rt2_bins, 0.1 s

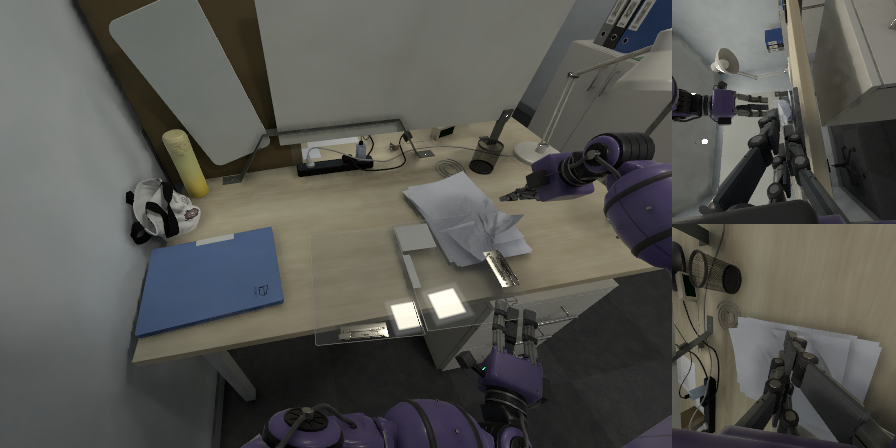R 643 -574 126, 54 -4 -84, -84 6 -54, 0. L 387 -435 36, 80 -60 5, -1 -9 -100, 1. Camera 184 -15 599, 68 -13 -72, -19 -98 0

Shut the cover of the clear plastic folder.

0 129 131 126 128 128 137 255 128 128 127 129 128 127 255
